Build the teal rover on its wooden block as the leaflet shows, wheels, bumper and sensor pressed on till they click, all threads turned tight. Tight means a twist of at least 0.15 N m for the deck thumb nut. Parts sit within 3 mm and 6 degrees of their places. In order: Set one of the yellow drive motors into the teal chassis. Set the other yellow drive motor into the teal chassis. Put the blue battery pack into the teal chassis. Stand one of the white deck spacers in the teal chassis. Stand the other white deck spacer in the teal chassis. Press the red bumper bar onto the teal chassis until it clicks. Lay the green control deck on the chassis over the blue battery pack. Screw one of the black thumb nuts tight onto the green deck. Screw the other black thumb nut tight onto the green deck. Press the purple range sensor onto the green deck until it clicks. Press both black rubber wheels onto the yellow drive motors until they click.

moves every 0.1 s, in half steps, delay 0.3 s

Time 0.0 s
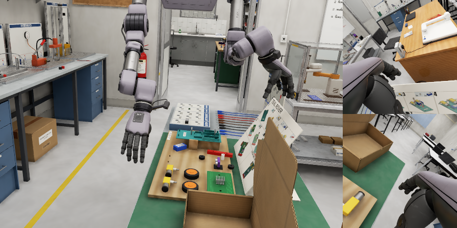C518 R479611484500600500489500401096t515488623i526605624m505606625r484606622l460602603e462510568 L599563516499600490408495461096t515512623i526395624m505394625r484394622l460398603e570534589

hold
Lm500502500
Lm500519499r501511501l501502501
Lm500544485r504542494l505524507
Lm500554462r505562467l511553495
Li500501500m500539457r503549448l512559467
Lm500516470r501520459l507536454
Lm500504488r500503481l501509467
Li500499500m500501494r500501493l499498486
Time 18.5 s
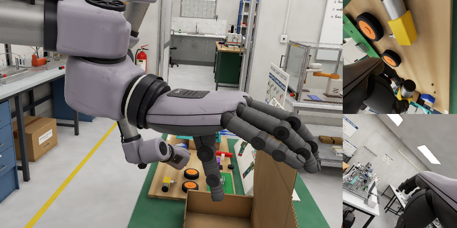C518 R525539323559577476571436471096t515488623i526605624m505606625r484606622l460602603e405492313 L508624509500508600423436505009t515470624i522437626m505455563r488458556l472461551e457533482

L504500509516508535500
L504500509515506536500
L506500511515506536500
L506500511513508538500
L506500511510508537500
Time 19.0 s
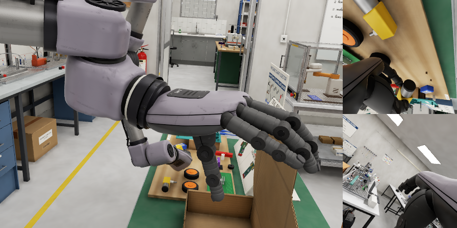C518 R525539323559577476571436471096t515488623i526605624m505606625r484606622l460602603e405492313 L510623512506494600447415498009t515470624i522437626m505455563r488458556l472461551e461535481

L506500511510508537500
L504498512510508537500
L503500510509508538500
L504500509508508537500
L506500511506508535500
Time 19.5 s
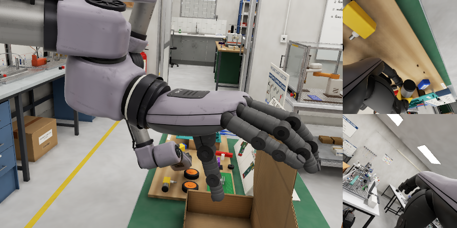C518 R525539323559577476571436471096t515488623i526605624m505606625r484606622l460602603e405492313 L512623515517487598478403491009t515470624i522437626m505455563r488458556l472461551e465536481

L504500512506508538500
L504500512503508538500
L504500509503510538500
L503498510503510538500
L503500510503510538500
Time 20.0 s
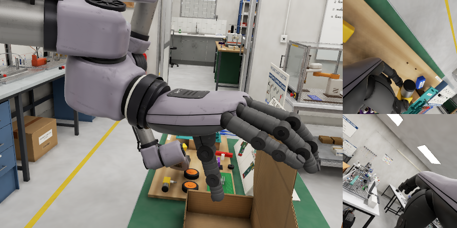C518 R525539323559577476571436471096t515488623i526605624m505606625r484606622l460602603e405492313 L513623517529489595511402486009t515470624i522437626m505455563r488458556l472461551e467537481

L506500511500510537500
L506500511498510537500
L506500511498510537500
L504500512499512538500
L506500511498512537500
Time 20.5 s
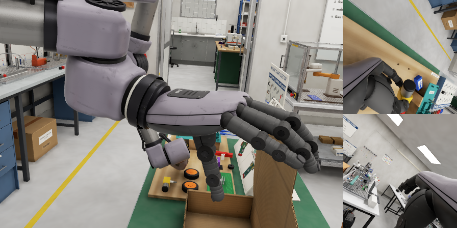C518 R525539323559577476571436471096t515488623i526605624m505606625r484606622l460602603e405492313 L515623520540501592542411482009t515470624i522437626m505455563r488458556l472461551e467537483

L506500511495512536500
L506500511493512538500
L506500511493512538500
L506500511495512536500
L506500511492514536500
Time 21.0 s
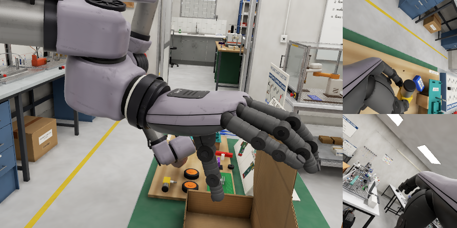C518 R525539323559577476571436471096t515488623i526605624m505606625r484606622l460602603e405492313 L516624523547517587565427479009t515470624i522437626m505455563r488458556l472461551e467537484

L507502512491514534500
L507502512491514534500
L508502511491514534500
L507504510489516536500
L507506512486516535500
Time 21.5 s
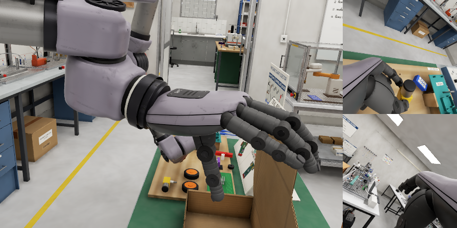C518 R525539323559577476571436471096t515488623i526605624m505606625r484606622l460602603e405492313 L518625526548540578584452474009t515470624i522437626m505455563r488458556l472461551e467537488

L507508512487514532500
L507508512487514532500
L507512510487516530500
L506520508491510522500
L502528503494506512500
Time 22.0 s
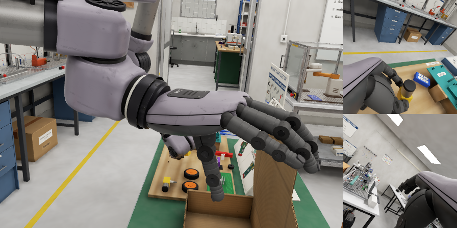C518 R525539323559577476571436471096t515488623i526605624m505606625r484606622l460602603e405492313 L519628528541563566591476466009t515470624i522437626m505455563r488458556l472461551e469537491

L501530502
L498524501
L500514500
hold
hold
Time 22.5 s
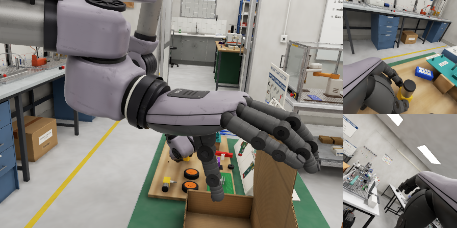C518 R525539323559577476571436471096t515488623i526605624m505606625r484606622l460602603e405492313 L520635529538570560591484461009t515470624i522437626m505455563r488458556l472461551e475539491

hold
Lt502493499i499508498
L500500500t500501500i500501500
Li500499500
hold
Lt500500499i500499500
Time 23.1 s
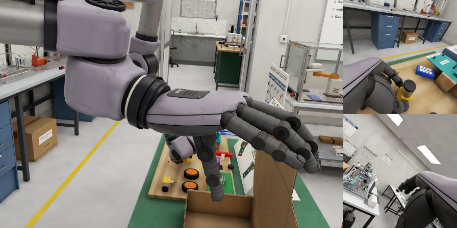C518 R525539323559577476571436471096t515488623i526605624m505606625r484606622l460602603e405492313 L520635529538570560591484461010t515470624i522437626m505455563r488458556l472461551e475539491

Lt500501500i500499500
Lt500505500i500495500m500500501
Lt501507500i501493499m500501505r500501505l500501504
Li501495500m500500506l501502505
Lm500500506r500501505l500502505
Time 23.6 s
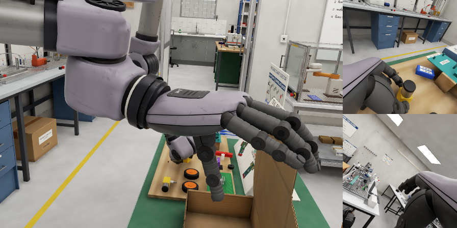C518 R525539323559577476571436471096t515488623i526605624m505606625r484606622l460602603e405492313 L520635529538570560591484461014t514473624i522433626m505455563r488458556l472461551e475539491

Lm500500506r500501505l500501504
Lm500501505r500501505l500500503
hold
hold
R501496492495502494500 L495482494
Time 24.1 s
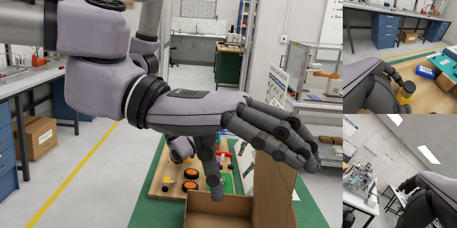C518 R525539323559577476571436471096t515488623i526605624m505606625r484606622l460602603e405492313 L520635529538570560591484461022t515479624i523428626m505456573r489460565l473463558e475539491

R504492482489506488500 L492466486500498500500
R506488471483510480500 L488462474501488502500
R508484464478512474500 L490466463501478502500
R505482464475510474500 L492476456501470502500
R505478466474508472500 L492486456501464502500
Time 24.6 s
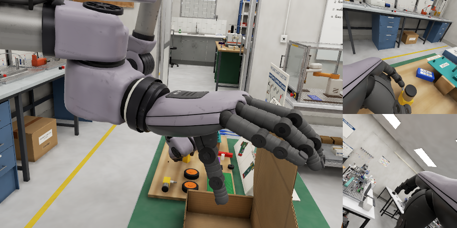C518 R526537319564570469565429474096t515488623i526605624m505606625r484606622l460602603e403496317 L518630526536570561592484464022t515479624i523428626m505457574r489460566l473463559e471538491

R504476469473506470500 L495492454501462502500
R504474472473504470500 L493492455501462502500
R502474476472500473500 L493490455500462503500
R502474479471498474500 L493492455500460503500
R501474484471494474500 L495492456500462503500
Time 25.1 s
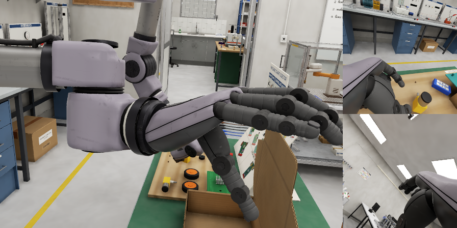C518 R527530310576543451543411489096t515488623i526605624m505606625r484606622l460602603e399511335 L515626515515570569599485493022t515479624i523428626m505457574r489460566l473463559e475539485

R500476490470492477500 L494492459501462502500
R498476494469490478500 L493492458501462502500
R499476498470486480500 L495492456500462503500
R500478503470484483500 L493492458500462503500
R499480506469482486500 L494492459500462503500
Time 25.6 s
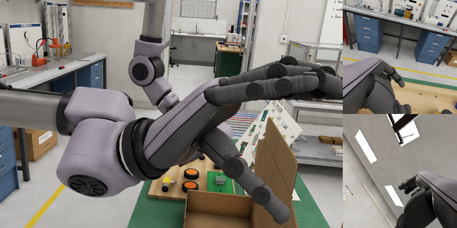C518 R528523306585513449524404515096t515488623i526605624m505606625r484606622l460602603e405524353 L513623503490570571595487527022t515479624i523428626m505457574r489460566l473463559e482540482

R500484510467478490500 L494492459500462503500
R500488513468478494500 L494492459500462503500
R500492513469476498500 L493492458500462503500
R499496516470476500500 L492492459501462502500
R500502517471476504500 L492492459500462500500
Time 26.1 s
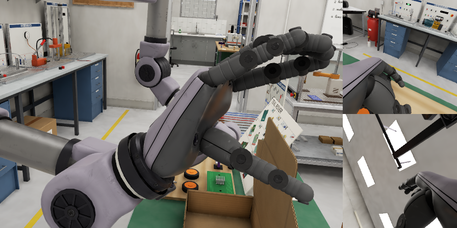C518 R528517309593491464509411545096t515488623i526605624m505606625r484606622l460602603e410525348 L510621492465570563581489557022t515479624i523428626m505457574r489460566l473463559e486541483

R499506518473476508500 L491492462498462501500
R499508518473476510500 L491492462500462503500
R500512517474478515500 L491492462500462503500
R500516517473478518500 L490494460500462503500
R498520517474478519500 L490494463500460500500
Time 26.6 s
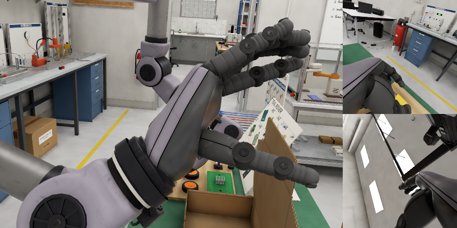C518 R528518314599489488500426567096t515488623i526605624m505606625r484606622l460602603e412521338 L507619480445569547557490581022t515479624i523428626m505457574r489460566l473463559e486540487

R498524517475480524500 L490492460500460500500
R496526515476482525500 L488492461500462503500
R497528512478484527500 L490492460500462503500
R496530511478486527500 L491492462498462501500
R496532511479488528500 L488492461498462501500
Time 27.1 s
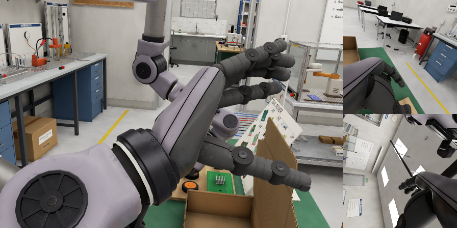C518 R527524320599508507499443582096t515488623i526605624m505606625r484606622l460602603e411515328 L504617469431568526527490596022t515479624i523428626m505457574r489460566l473463559e481539492

R494534509478488531500 L488492461500460503500
R494534505478490531500 L487492460501460502500
R492534503480492530500 L488492461500460500500
R494528502485494526500 L487494460498462501500
R496522501488496521500 L488494461498462501500
